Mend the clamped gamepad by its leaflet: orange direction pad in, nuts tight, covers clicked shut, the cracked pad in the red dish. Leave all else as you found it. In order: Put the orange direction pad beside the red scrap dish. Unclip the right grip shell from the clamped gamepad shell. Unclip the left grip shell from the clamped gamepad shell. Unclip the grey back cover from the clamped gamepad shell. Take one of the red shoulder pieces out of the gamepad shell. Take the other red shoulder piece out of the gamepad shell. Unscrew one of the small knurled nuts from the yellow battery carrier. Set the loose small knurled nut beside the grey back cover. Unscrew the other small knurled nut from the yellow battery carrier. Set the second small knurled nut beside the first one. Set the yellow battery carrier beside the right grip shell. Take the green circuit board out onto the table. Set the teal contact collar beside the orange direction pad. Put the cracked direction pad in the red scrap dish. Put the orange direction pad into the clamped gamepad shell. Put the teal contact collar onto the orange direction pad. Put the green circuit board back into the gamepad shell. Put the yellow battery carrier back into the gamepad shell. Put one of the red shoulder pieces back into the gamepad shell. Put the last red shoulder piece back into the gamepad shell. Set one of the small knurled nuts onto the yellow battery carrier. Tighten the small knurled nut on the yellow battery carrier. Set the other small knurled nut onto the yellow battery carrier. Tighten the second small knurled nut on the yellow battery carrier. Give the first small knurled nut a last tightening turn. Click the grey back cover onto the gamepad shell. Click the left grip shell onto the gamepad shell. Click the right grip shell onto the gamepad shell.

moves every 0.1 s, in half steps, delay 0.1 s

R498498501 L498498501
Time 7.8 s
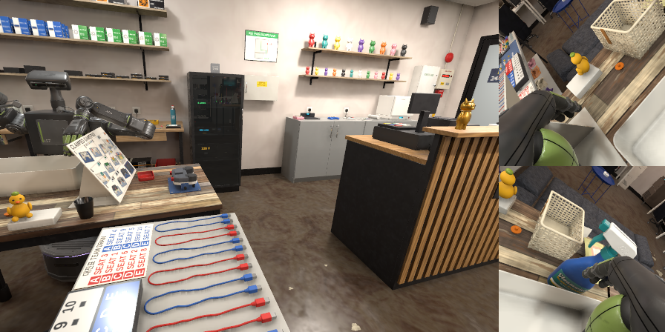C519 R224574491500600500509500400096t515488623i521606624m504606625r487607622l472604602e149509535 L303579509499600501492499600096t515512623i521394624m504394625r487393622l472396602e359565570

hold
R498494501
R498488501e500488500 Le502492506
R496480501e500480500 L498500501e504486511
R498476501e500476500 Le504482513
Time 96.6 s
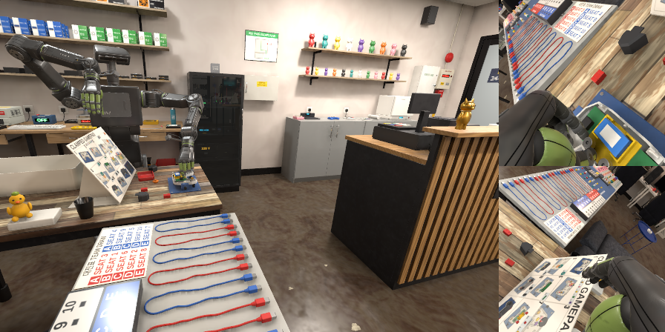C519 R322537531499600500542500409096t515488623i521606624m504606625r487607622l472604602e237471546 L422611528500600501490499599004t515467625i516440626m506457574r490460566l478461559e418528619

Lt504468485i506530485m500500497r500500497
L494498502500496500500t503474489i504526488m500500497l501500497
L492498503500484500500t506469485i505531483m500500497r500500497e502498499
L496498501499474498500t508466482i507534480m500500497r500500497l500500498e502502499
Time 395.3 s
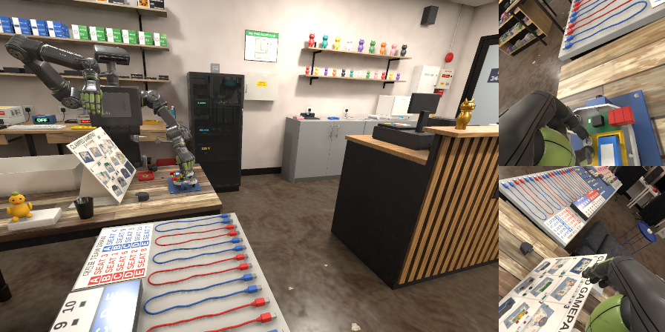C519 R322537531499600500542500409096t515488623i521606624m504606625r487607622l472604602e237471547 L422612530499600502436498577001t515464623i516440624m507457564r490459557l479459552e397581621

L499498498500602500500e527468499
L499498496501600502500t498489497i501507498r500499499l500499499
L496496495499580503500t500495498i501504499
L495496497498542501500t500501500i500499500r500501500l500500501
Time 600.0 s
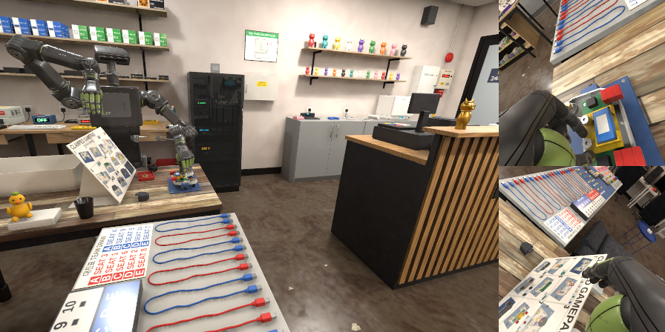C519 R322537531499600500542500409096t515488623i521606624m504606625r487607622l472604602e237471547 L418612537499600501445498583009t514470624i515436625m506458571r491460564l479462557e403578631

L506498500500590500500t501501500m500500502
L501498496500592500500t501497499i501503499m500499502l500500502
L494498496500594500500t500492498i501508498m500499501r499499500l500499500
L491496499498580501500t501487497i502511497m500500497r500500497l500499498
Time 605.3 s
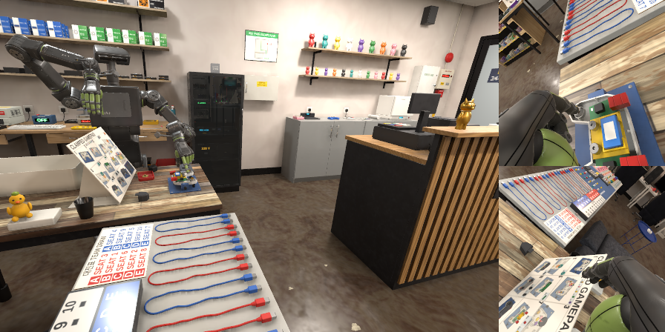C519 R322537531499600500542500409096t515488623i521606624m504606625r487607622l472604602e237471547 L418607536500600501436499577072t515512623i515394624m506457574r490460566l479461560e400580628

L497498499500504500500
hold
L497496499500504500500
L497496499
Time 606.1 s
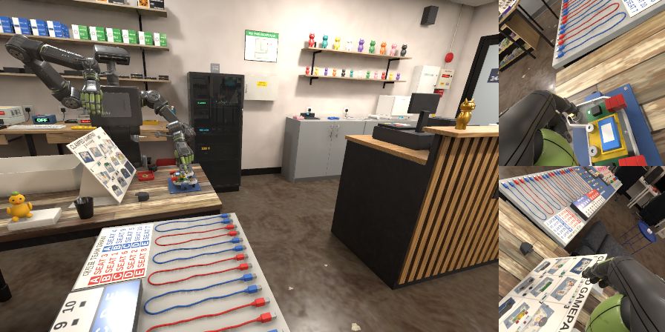C519 R322537531499600500542500409096t515488623i521606624m504606625r487607622l472604602e237471547 L418607535499600502441498580072t515512623i515394624m506457574r490460566l479461560e401580627

L497496499499504498500
hold
L497496499500504500500
L497498499
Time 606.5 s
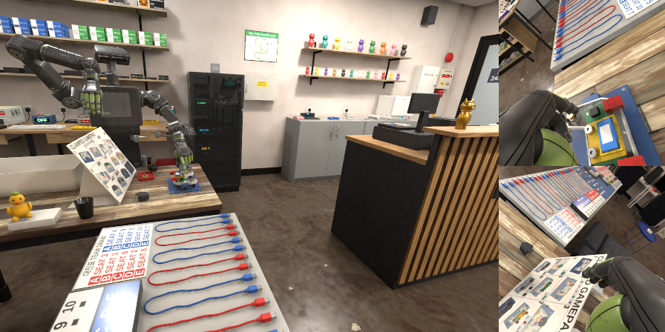C519 R322537531499600500542500409096t515488623i521606624m504606625r487607622l472604602e237471547 L418607535500600501443499582072t515512623i515394624m506457574r490460566l479461560e401579627

L497498499498504501500
hold
L497498499500504500500
L497498497
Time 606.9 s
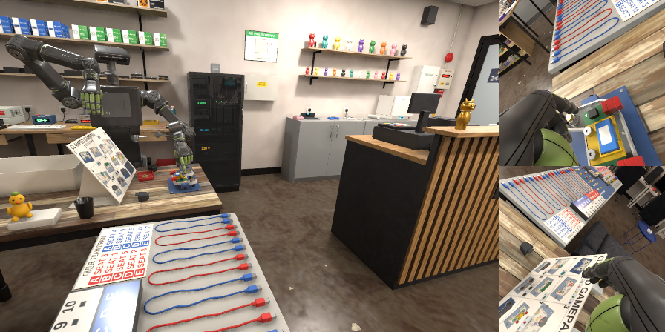C519 R322537531499600500542500409096t515488623i521606624m504606625r487607622l472604602e237471547 L417607534499600501445499584072t515512623i515394624m506457574r490460566l479461560e401579628

L497498497500504500500
L496496499500504500500
L497496499500504500500
hold
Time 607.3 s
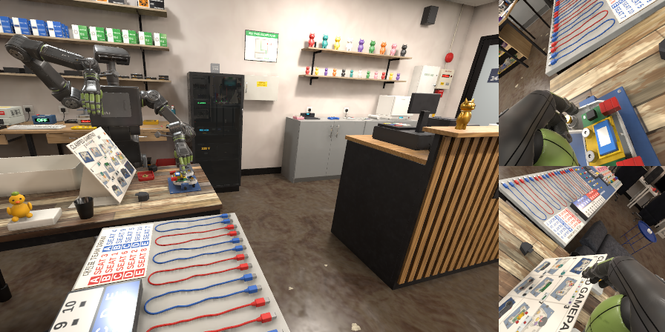C519 R322537531499600500542500409096t515488623i521606624m504606625r487607622l472604602e237471547 L417607534499600501448498585072t515512623i515394624m506457574r490460566l479461560e401579627

L497498499499504498500
hold
L496498499500504500500
L496496499
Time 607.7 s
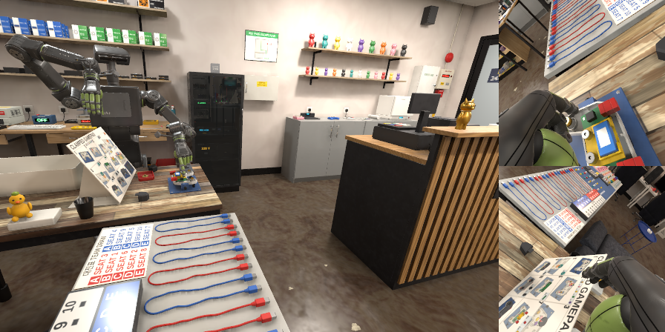C519 R322537531499600500542500409096t515488623i521606624m504606625r487607622l472604602e237471547 L417607533500600501450499586072t515512623i515394624m506457574r490460566l479461560e401579627

L497496499500504500500
L497498497500504500500
L497498499500504500500
L497498499
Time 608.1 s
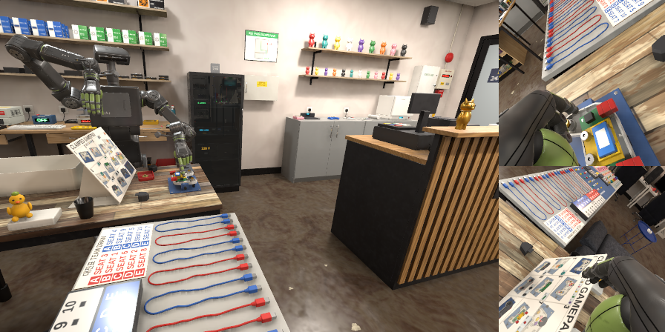C519 R322537531499600500542500409096t515488623i521606624m504606625r487607622l472604602e237471547 L417607533499600501452499588072t515512623i515394624m506457574r490460566l479461560e401579627

L497496499500504500500
hold
L497498499499504498500
hold
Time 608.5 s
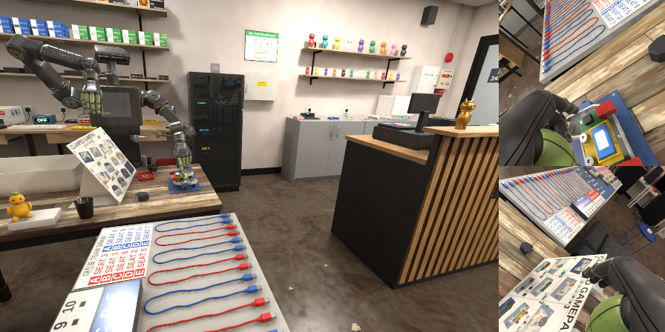C519 R322537531499600500542500409096t515488623i521606624m504606625r487607622l472604602e237471547 L416607532499600501455499589072t515512623i515394624m506457574r490460566l479461560e402578627

L497498499500504500500
L497498499
L497498499500504500500
L495498497
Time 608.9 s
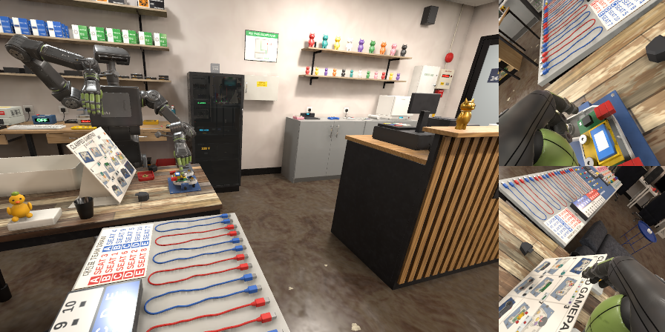C519 R322537531499600500542500409096t515488623i521606624m504606625r487607622l472604602e237471547 L416607532500600501457499590072t515512623i515394624m506457574r490460566l479461560e402578626

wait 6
L496498501
hold
hold
hold
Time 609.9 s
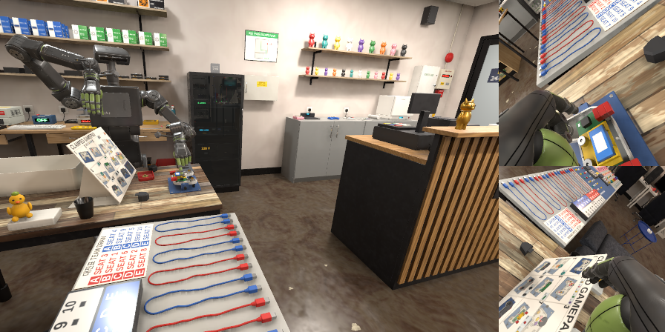C519 R322537531499600500542500409096t515488623i521606624m504606625r487607622l472604602e237471547 L416607531500600501458499591072t515512623i515394624m506457574r490460566l479461560e402578626

L498504501500502500500
L499512498500504500500
L499516498
L498516501
L498516501
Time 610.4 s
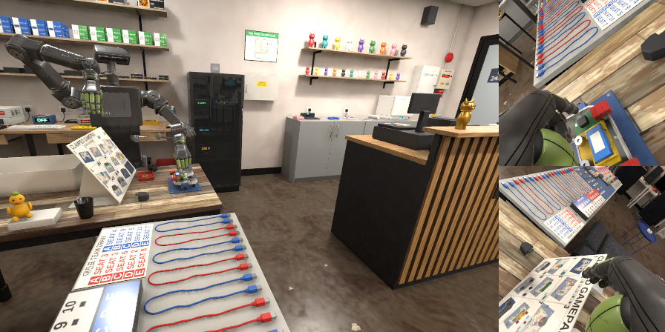C519 R322537531499600500542500409096t515488623i521606624m504606625r487607622l472604602e237471547 L416610531499600501460499592072t515512623i515394624m506457574r490460566l479461560e401579626

L498514501
L498508501
L499504503t500495501i500504501
L497500503t500499500
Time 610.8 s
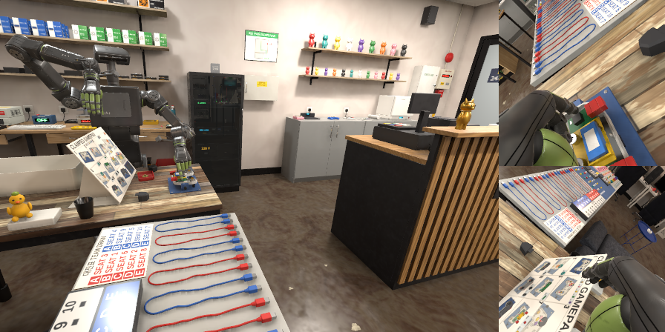C519 R322537531499600500542500409096t515488623i521606624m504606625r487607622l472604602e237471547 L416613531499600501460499592072t515513623i515394624m506457574r490460566l479461560e400580627

Li500505501
L497498503t500488503i500512503m500500499r500499499l500500499
Lt500479504i500520504m500500497r500500497l500500497
Lt501473504i501526504
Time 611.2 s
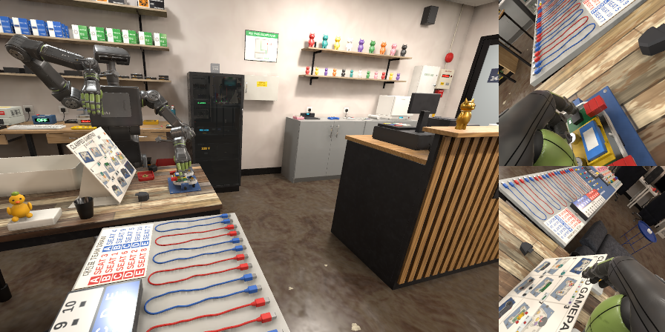C519 R322537531499600500542501409096t515488623i521606624m504606625r487607622l472604602e237471547 L416613531499600501460499591070t515511623i515397624m506457574r490460566l479461559e400580627

Li501527504m500500497r500500497
L499500503t501474503i501528504m500500497r500500497l501499498
Lm500500497l501499498
Lm500500497r500500497l501499498
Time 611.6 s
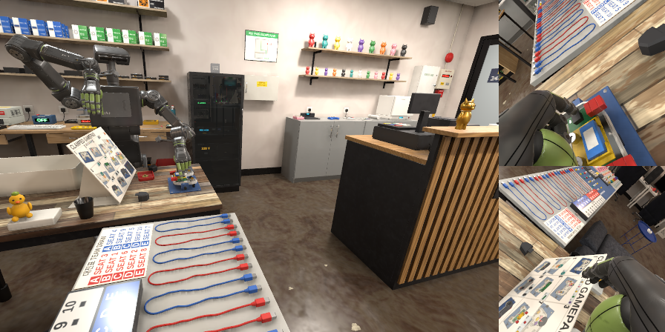C519 R322537531499600500542500409096t515488623i521606624m504606625r487607622l472604602e237471547 L416613531499600501460499591067t515509624i515397624m506457570r490460562l479461556e400580627

L499500503500502500500m500500497r500499497l500500498
L499500503500504500500
L499500503500506500500t500475503m500500497r500499497l500500498
L499500503500508500500
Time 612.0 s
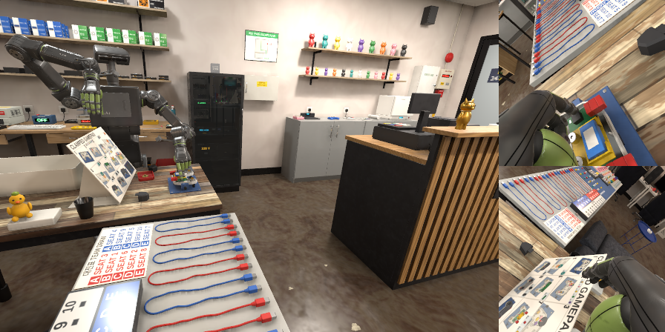C519 R322537531499600500542500409096t515488623i521606624m504606625r487607622l472604602e237471547 L416613531499600501461499592067t516508624i515397624m506457567r490460559l479460554e401580627

L499500503500508500500
L499500504500508500500t497475503m500499498r500499499l500499499
L499502504500508500500
Lt494476502i503528504r500499499l500499499
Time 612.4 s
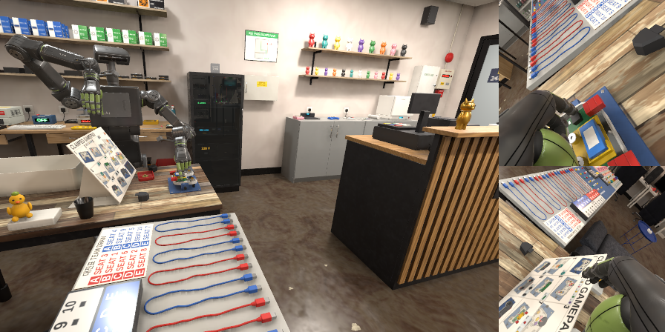C519 R322537531499600500542501409096t515488623i521606624m504606625r487607622l472604602e237471547 L416613532499600501465499594067t518508624i513396624m506457564r490459557l478459552e401579628

hold
L497502503t492476502i504529504m500499499r500499499
hold
Lt491476502
hold
Lt490472502i504532504r499499500
L499500504500506500500t490471502i505533504
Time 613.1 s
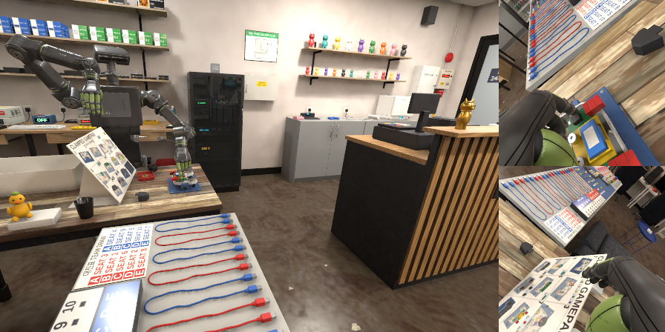C519 R322537531499600500542500409096t515488623i521606624m504606625r487607622l472604602e237471547 L416613531499600501466499594068t518508624i513397624m506455562r490458556l478458551e401579628

L499498504500508500500t490471502
L499498504500510500500t489471502i505534504
L499498504499512498500
L499498504499514498500
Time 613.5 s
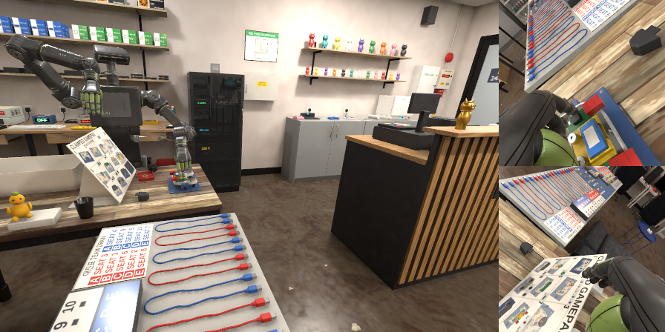C519 R322537531499600500542501409096t515488623i521606624m504606625r487607622l472604602e237471547 L416613532499600501468499595068t519508624i514397624m506455562r490457556l478458551e402579628

Lt486471501
hold
hold
L499500503500510500500t485470501i506536504
Lt484469500i506538503
